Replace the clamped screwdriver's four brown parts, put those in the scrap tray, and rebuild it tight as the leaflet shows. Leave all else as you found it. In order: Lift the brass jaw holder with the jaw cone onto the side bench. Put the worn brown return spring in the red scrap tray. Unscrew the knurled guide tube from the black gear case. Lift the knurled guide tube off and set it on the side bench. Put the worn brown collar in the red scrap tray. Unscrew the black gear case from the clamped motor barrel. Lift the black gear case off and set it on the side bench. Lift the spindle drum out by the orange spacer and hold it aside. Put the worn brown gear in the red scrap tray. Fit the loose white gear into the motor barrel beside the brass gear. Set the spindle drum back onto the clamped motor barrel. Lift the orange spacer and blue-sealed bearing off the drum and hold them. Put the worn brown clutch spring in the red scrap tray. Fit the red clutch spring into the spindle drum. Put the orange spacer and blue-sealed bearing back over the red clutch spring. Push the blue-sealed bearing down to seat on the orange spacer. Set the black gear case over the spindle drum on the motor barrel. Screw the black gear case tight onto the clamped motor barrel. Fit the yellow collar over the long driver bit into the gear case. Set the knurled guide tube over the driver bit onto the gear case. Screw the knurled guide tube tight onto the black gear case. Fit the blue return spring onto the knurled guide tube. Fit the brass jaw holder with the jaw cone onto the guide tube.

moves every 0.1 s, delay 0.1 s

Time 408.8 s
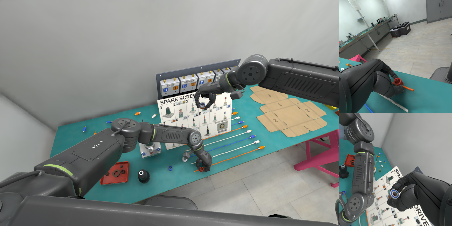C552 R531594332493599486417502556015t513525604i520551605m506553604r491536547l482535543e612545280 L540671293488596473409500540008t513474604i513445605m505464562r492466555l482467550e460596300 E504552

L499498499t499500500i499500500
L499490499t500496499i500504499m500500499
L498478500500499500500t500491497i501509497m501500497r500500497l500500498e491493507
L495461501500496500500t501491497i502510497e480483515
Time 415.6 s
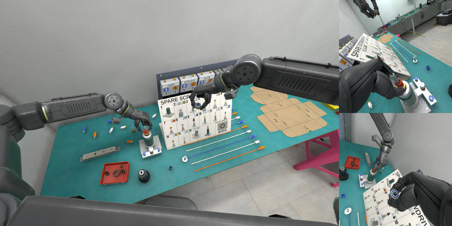C552 R524594331493599486416502554015t513525604i520551605m505553605r491536547l482535543e608543285 L470630326508596472404500472016t513480604i513440605m506463557r491465550l481466545e389565288 E504552

R459500495499497501500 L500444498m500501504r500501504e493476497
R459500495500497501500e471494524 L500442498r500501504l501501503
R459500494500497501500e470494523 L499447499r500500502
R459501494500497500500 L496456500500499500500l500500501
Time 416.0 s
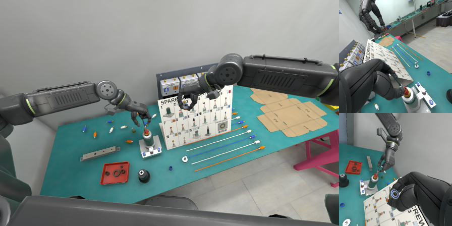C552 R511594330493598484414502551015t513525604i520551605m505553605r491536547l482535543e599542292 L470613326508596472404500472017t513481604i513440605m506464562r491466555l482467549e387558286 E504552

R459501494499497501500 L486465504500498499500
R459502494499497501500 L471473508500496499500m500500501
R459503494499497501500 L456482513500495500500
R459504494500496501500 L444489517500494500500
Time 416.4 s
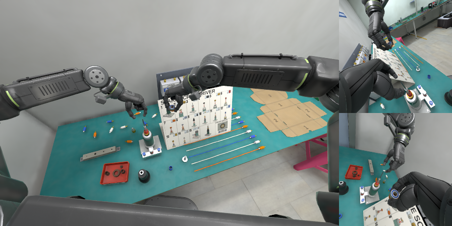C552 R498595328493598483412502548015t513525604i520551605m505553605r491536547l482535543e590541298 L465603327509596473405501469017t513481604i513440605m506464562r491466555l482467550e384555282 E504552

R459504495 L438498519500494500500
R460506495500497501500e464502516 L435505520500493500500
R460507495499497501500e463503515 L437513519500493500500
R461510495499497501500e465505513 L440519518500493501500
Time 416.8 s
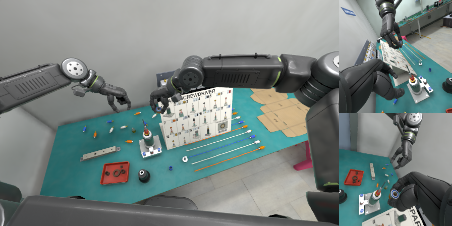C552 R486596327493598482411502545015t513525604i520551605m505553605r491536547l482535543e579542303 L446602334512596473407501463017t513481604i513440605m506464562r491466555l482467550e380555275 E504552

R464513494499497501500 L451524514500494501500
R468516494500497501500 L465526510500495501500
R475519496500497501500 L480522505
R484521497
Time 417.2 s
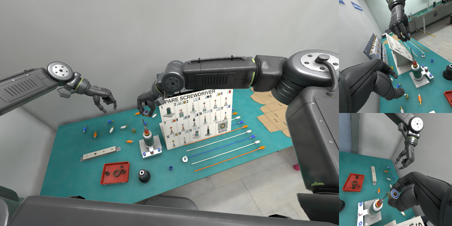C552 R474601325493598481409502542015t513525604i520551605m505553605r491536547l482535543e569545306 L431609338514595473410501457017t513481604i513440605m506464562r491466555l482467550e379557273 E504552

R492517498
R497511498
hold
hold
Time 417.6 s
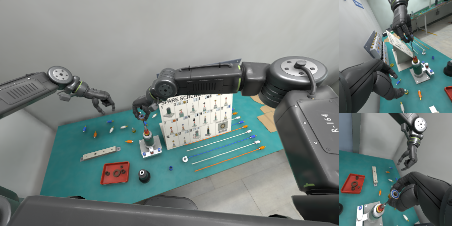C552 R471606325493598481409501540015t513525604i520551605m505553605r491536547l482535543e567548307 L429612339513596474410501456017t513481604i513440605m506464562r491466555l482467550e379558273 E504552

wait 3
L501499499
R502499499 L502499499
R503499499
hold
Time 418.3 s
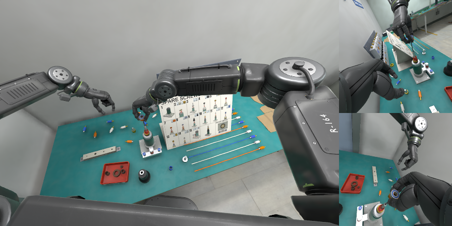C552 R471606325493598481409501540015t513525604i520551605m505553605r491536547l482535543e567548307 L430612339513596474410500456017t513481604i513440605m506464562r491466555l482467550e379558273 E504552

hold
hold
R501500498 L501498499
R501503499
R501507499i498490496m499487493
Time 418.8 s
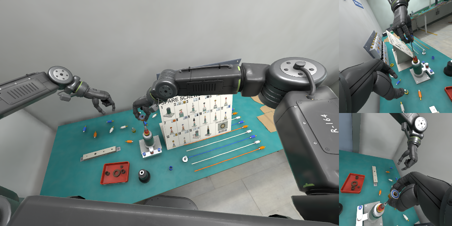C552 R471606325493598481409501540015t513525604i520551605m505553605r491536547l482535543e567548307 L430612339513596474410500456017t513481604i513440605m506464562r491466555l482467550e379558273 E504552

R501510499 L501499499
R501511499
R501511499
R501512499
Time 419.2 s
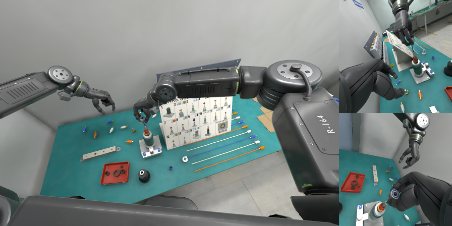C552 R471609325493598480409501540014t513525604i519551605m505553604r491536547l482535543e567550307 L430612339513596474410500456017t513481604i513440605m506464562r491466555l482467550e379558273 E504552

R500513498e497506501
R499514498e495506501
R499515497e494506501
R499515497m500488495
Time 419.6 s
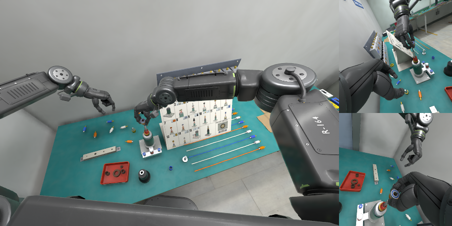C552 R471614325493598480409501540014t513525604i519551605m505553604r491536547l482535543e566552307 L430612339513596474410500456017t513481604i513440605m506464562r491466555l482467550e379558273 E504552

R499513497
R500512498
R502512499
R503512500
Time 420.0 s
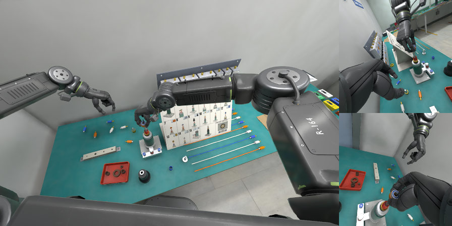C552 R471619325493598480409501540015t513525604i519551605m505553605r491536547l482535543e565554308 L430612339513596474410500456017t513481604i513440605m506464562r491466555l482467550e379558273 E504552

R503509500
hold
hold
hold
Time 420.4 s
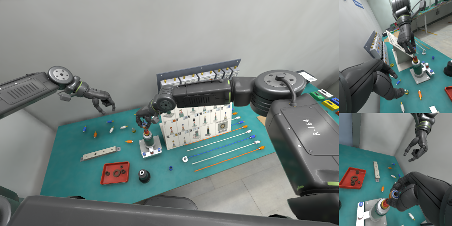C552 R471621325493598481409501540015t513525604i519551605m505553605r491536547l482535543e565556307 L430612339513596474410500456017t513481604i513440605m506464562r491466555l482467550e379558273 E504552

R501499499
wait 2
R501502499
R500504499
R501506498
R501506498499500500500
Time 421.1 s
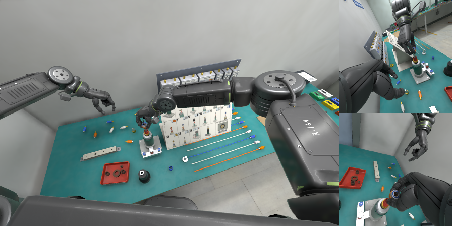C552 R471622325493598481409501540015t513525604i519551605m505553605r491536547l482535543e565557307 L430612339513596474410500456017t513481604i513440605m506464562r491466555l482467550e379558273 E504552

R502507498
R502507499498500501500
R501507499498500501500
R501507500498500501500
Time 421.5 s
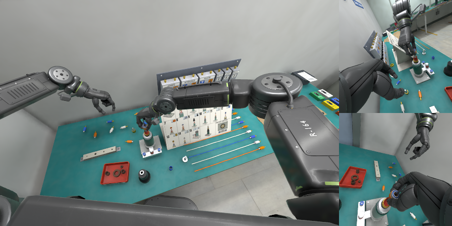C552 R471624325493598479409502540015t513525604i519551605m505553605r491536547l482535543e565559307 L430612339513596474410500456017t513481604i513440605m506464562r491466555l482467550e379558273 E504552

R500507499
R500507499
R501507499
R501507499
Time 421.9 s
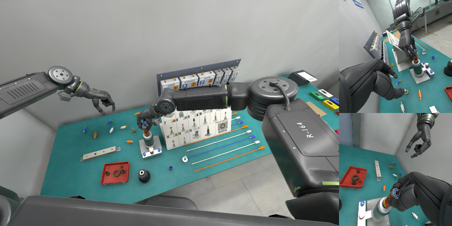C552 R471627325492597478408502540015t513525604i519551605m505553605r491536547l482535543e564561307 L430612339513596474410500456017t513481604i513440605m506464562r491466555l482467550e379558273 E504552

R501507499
R501507499
R501507499
R501507499
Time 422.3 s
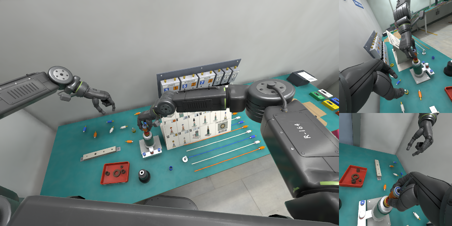C552 R471629325492597477409502540015t513525604i519551605m505553605r491536547l482535543e564562307 L430612339513596474410500456017t513481604i513440605m506464562r491466555l482467550e379558273 E504552

hold
R501503498
hold
hold
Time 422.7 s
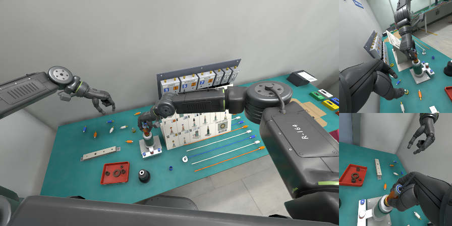C552 R471631325492597478409502540015t513525604i519551605m505553605r491536547l482535543e564563307 L430612339513596474410500456017t513481604i513440605m506464562r491466555l482467550e379558273 E504552

hold
R501499499t501513496i500495498m500493497
Rt500499500i500499500m500499500
Ri500501500m500501500
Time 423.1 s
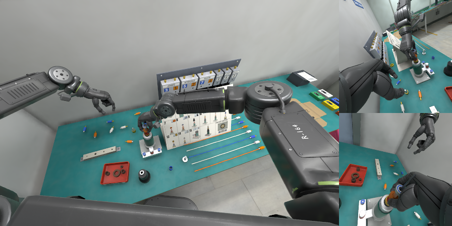C552 R471631325492597478409502540016t513524604i520552605m505553605r491536547l482535543e564563307 L430612339513596474410500456017t513481604i513440605m506464562r491466555l482467550e379558273 E504552

Rt500499500i499502500m500502500
R501498499t500499500i499502500m500502500
R501497499t500498500i500503500m500503500
R501492499t500497500i500503500m500504500
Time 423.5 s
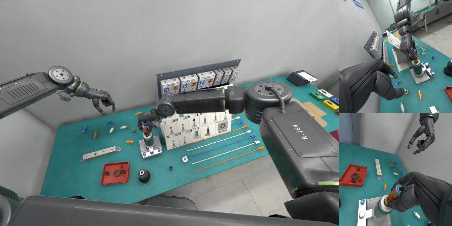C552 R471631325492597478409502540021t513522604i519555605m505556605r491536547l482535543e564563307 L430612339513596474410500456017t513481604i513440605m506464562r491466555l482467550e379558273 E504552

R501488499i500503500m500502500r500500501l500500501e501491501
R501483499503500499500t500499500i500503500r501497503l501498502
R501481499506499497500r500498505l500498504
R501482498511499494500r500499503l500499503
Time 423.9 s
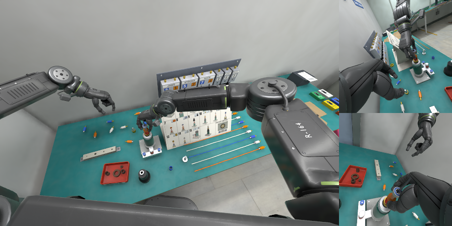C552 R471626326493598480408502540026t513520604i519558605m505558605r492534550l482533545e564559307 L430612339513596474410500456017t513481604i513440605m506464562r491466555l482467550e379558273 E504552

R500484498515499492500r500500502l500500502
R500487497515500492500m500501500r500500502l501500501
R500490497513500493500l501500501
R500493498r500500502l500500501
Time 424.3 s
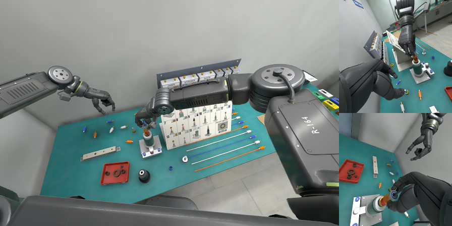C552 R471622326501600495408503540027t513520604i519559605m505559605r492534553l482533547e562551308 L430612339513596474410500456017t513481604i513440605m506464562r491466555l482467550e379558273 E504552

Rr500500502l500500501e493492501
R501498499502500499500l500500501
Rr500500502l500500501
R501500498r500500501l500500501
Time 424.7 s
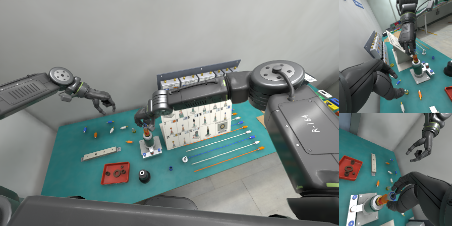C552 R471623326503600498408504540027t513520604i519559605m505559605r492534555l482533548e561551308 L430613339513596474410500456017t513481604i513440605m506464562r491466555l482467550e379558273 E504552

Rl501500501
Rt500501500i500499500m500499500 Le500505500
R502497498503500502500t500506499i500498500m500498500
R503494496505500504500t500501500i500499500m500499500
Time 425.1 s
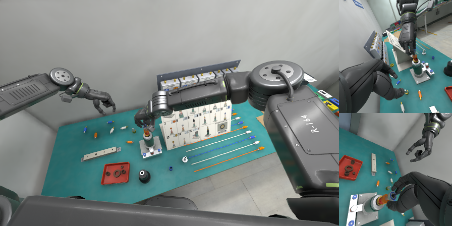C552 R471622326503600499408503540024t513521604i519558605m505558605r492534555l482533549e561550308 L430613339513596474410500456017t513481604i513440605m506464562r491466555l482467550e379558273 E504552

R503491496505500504500t500506499i500497500m500498500
R502490497t500498500i501500500m500500501
R501492498502500501500
Rm500501500
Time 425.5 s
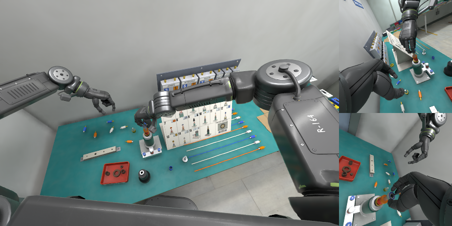C552 R472619325500600503408498540021t513523604i520556605m505557605r492534555l482533549e563550308 L430612339513596474410500456017t513481604i513440605m506464562r491466555l482467550e379558273 E504552

Ri500501500
hold
hold
Rt500504500i500495500m500495500
hold
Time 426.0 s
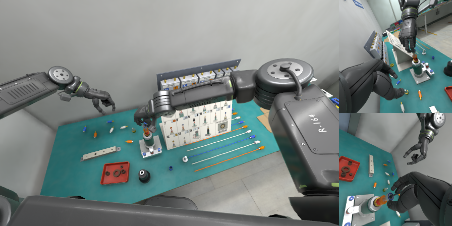C552 R471618325500600504408498540022t513522604i520556605m505557605r492534555l482533549e563549308 L430612339513596474410500456017t513481604i513440605m506464562r491466555l482467550e379558273 E504552

Ri500495500m500495500
Rt500503500i500495500m500495500
Rt500503500i500495500m500495500
Rt500503500
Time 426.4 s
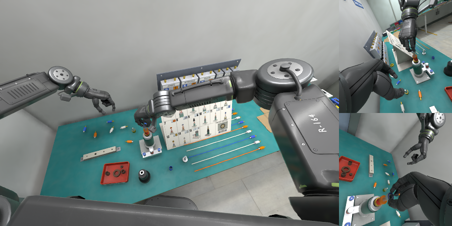C552 R471618325500600504408498540013t513526604i520550605m505551605r492534555l482533549e563549308 L430612339513596474410500456017t513481604i513440605m506464562r491466555l482467550e379558273 E504552

Rt500503501
Rt500503500
Rt500501500i499499500m500499500
Rt500505498i499497499m500497499r500500498l500500499
Rt500502500i500499500m500499500r500501500l500500501
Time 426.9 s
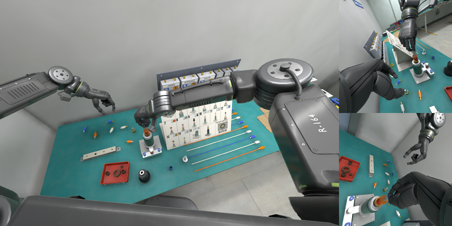C552 R471618325500600504408498540003t513531604i519546605m505546605r492534555l482533549e563549308 L430612339513596474410500456017t513481604i513440605m506464562r491466555l482467550e379558273 E504552

Rt500505499i500498499m500498499r500500499l500500499
Rr500500498l500500498
Rt500499501i500502501m500501501r500500501l500500501
Rm500502501
R501500499
R501501499t500499500
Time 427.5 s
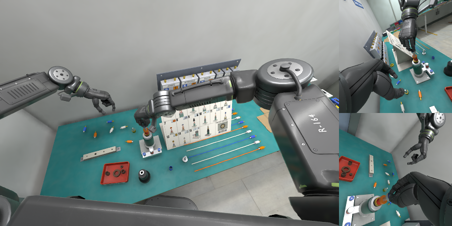C552 R471618325500600504408498540004t513531605i520548606m505547605r492534556l482533550e563549308 L430612339513596474410500456017t513481604i513440605m506464562r491466555l482467550e379558273 E504552

R501502498
R501504498
R501505498
R501506499i500500499
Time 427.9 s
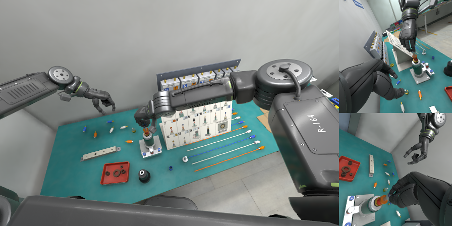C552 R471619325500600504408498540004t513531604i520548606m505547605r492534556l482533550e563550308 L430612339513596474410500456017t513481604i513440605m506464562r491466555l482467550e379558273 E504552

R502507499
R502509499
R502510499m501501501
R502510499m501502501
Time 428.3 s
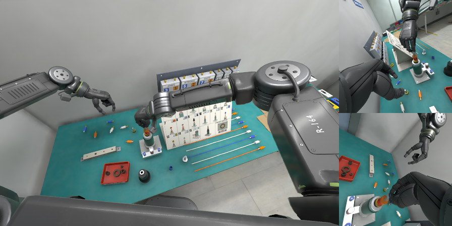C552 R471620326499600504408498540003t512531604i520547605m505546604r492534556l482533550e563551308 L430612339513596474410500456017t513481604i513440605m506464562r491466555l482467550e379558274 E504552

Ri500500501
R501507500i500500501m500503502
Ri501501501
Rm500503502
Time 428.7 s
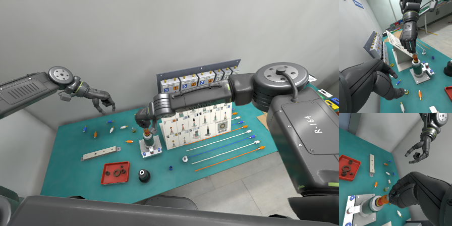C552 R471621326499600504408498540004t512530605i520546605m505547605r492534556l482533550e563552308 L430612339513596474410500456017t513481604i513440605m506464562r491466555l482467550e379558274 E504552

hold
Rt501501500m500503502
Rt501502500i500503501
hold
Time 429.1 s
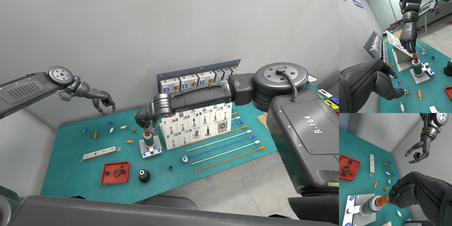C552 R471621326499600504408498540004t512530605i520546605m505547605r492534556l482533550e563552308 L429612339513596474410500456017t513481604i513440605m506464562r491466555l482467550e379558274 E504552

hold
R501502499i501503501
R501501499i501503501m501503502
R501499499
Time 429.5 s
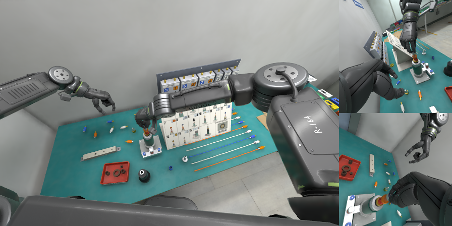C552 R471621326500600504408498540004t513531605i520547605m505547605r492534556l482533550e563552308 L429612339513596474410500456017t513481604i513440605m506464562r491466555l482467550e379558273 E504552

R501498499m500503501
R501498499i500502500
R501498499i500499499
Rm500500499
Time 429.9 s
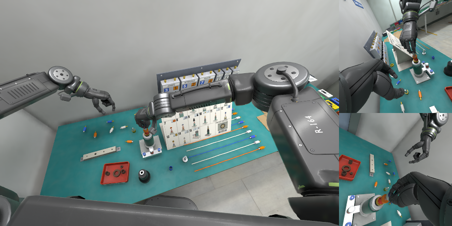C552 R472621325500600504408498540005t513532605i520549606m505550606r492534556l482533550e563551308 L430612339513596474410500456017t513481604i513440605m506464562r491466555l482467550e379558273 E504552

Rt500499500m500498499
Rm500498499
Ri499499500
R501497499t500497500i499502500m500502500 L503500499499500500500t500497500i500502500
R501488499t500491500i500508500m500508500e498490500 L514501500493498497500t500496500i500504500
R501476499t500487500i500513500m500513500e501480499 L528503502485496493500t500496500
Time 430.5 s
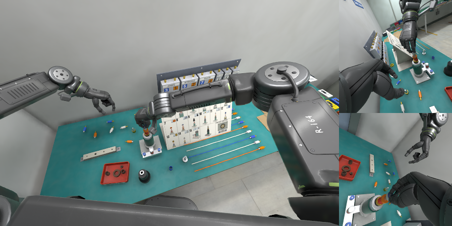C552 R472620325500600504408498540007t513530605i520549605m505550605r492534556l482533550e563551308 L430612339513595473410500456015t513480604i513441605m506464562r491466555l482467550e380558274 E504552

R501465499m500510500 L544506503477494488500t500499500i500501500
R502459498 L555508503471493484500t500495499i500505499m500500499
R506462496 L562510500467492481500t500499500i500501500m500499500
R511469493499501500500 L564512495466491479500t500498500i500502500
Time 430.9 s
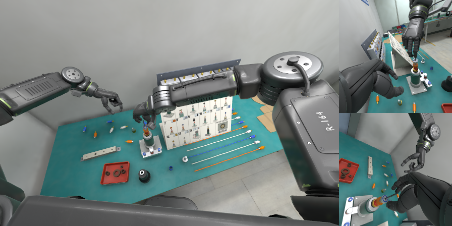C552 R472610325500600504408498540030t513518605i520561605m505561605r492534556l482533550e565542307 L443614339527584453413500451008t513475604i513445605m506464562r491466555l482467550e387563284 E504552

R524483485499503500500 L560513487467491479500t501494499i501506499m500500498r500500499l501500499e525530520
R537495478499504500500 L554514479470491480500t500499500i500501500m499500500r500500501l501500500
R547508472499505500500 L543512474479494486500t499503501i499498501r500500501
R553517469499505500500e548510485 L534510472488496491500m500500501l500500501e502523492
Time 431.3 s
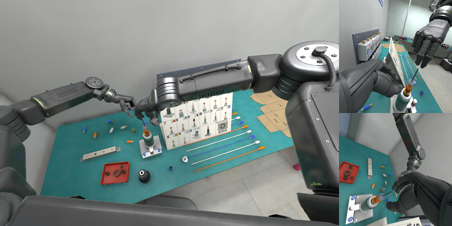C553 R479605321500600504410498543031t513518605i520561605m505561605r492534556l482533550e574540304 L462617335548554431418500443005t513473604i513447605m505463561r491466555l482467550e393572288 E504552

R555525467498505500500e549517483 L524507474495498496500t500503500e498519489
R554531468498506500500e549523480 L517505477
R552537469498506500500e547529478 L511503484
R549541471498506500500
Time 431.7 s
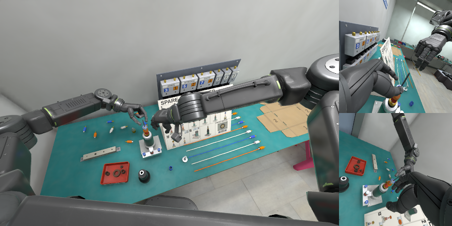C552 R493611313500600503412498547031t513518605i520561605m505561605r492534556l482533550e586544301 L469619328552547429419500441010t513476604i512445606m505463562r491466556l482467550e392576286 E504552

R544545473498506499500
R537548477498505499500
R527544483499505499500
R516536489
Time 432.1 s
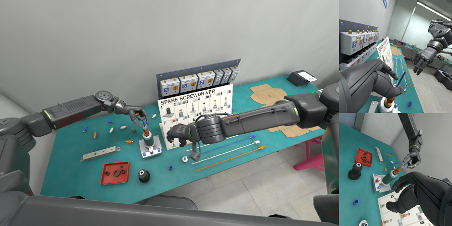C552 R509627305500600500416500554031t513518605i520561605m505561605r492534556l482533550e600558292 L471620326553547429419501441010t513477604i512445606m505463562r491466556l482467550e391577285 E504552

R508524494
R503513497500501500500
hold
R501501499
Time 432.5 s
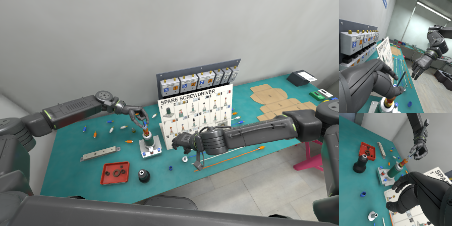C552 R512634303500600500417500556031t513518605i520561605m505561605r492534556l482533550e601563290 L471620326553547429419501441010t513477604i512445606m505463562r491466556l482467550e391577285 E504552

hold
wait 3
R499499499 L499500499
hold
hold
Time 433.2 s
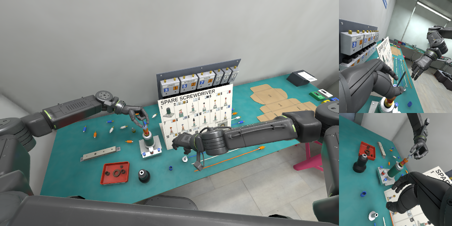C552 R512634303500600500417500556031t513518605i520561605m505561605r492534556l482533550e602563290 L471620326553547429419501441010t513477604i512445606m505463562r491466556l482467550e391577285 E504552

R500500499
hold
hold
L500499499t500496500i501505499
L498499500
